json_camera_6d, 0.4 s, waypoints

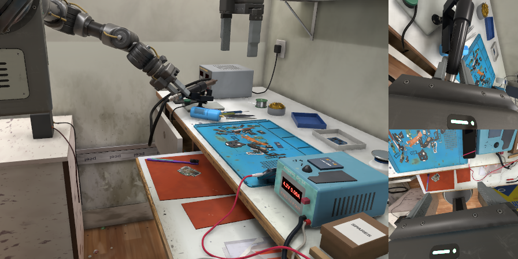R 99 -184 753, -3 94 33, 39 32 -86, 110. L -40 -129 1234, 71 62 34, 62 -32 -72, 28. Camera 1147, 3 -94 -33
{"right": {"position": [0.099, -0.184, 0.753], "rotation": [0.920, -0.108, 0.378, 0.392, 0.317, -0.864], "gripper": 0.110}, "left": {"position": [-0.040, -0.129, 1.234], "rotation": [0.337, -0.720, 0.607, 0.618, -0.318, -0.719], "gripper": 0.028}}

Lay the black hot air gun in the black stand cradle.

{"right": {"position": [0.099, -0.184, 0.753], "rotation": [0.920, -0.108, 0.377, 0.392, 0.317, -0.864], "gripper": 0.110}, "left": {"position": [-0.040, -0.123, 1.236], "rotation": [0.337, -0.720, 0.607, 0.618, -0.318, -0.719], "gripper": 0.060}}
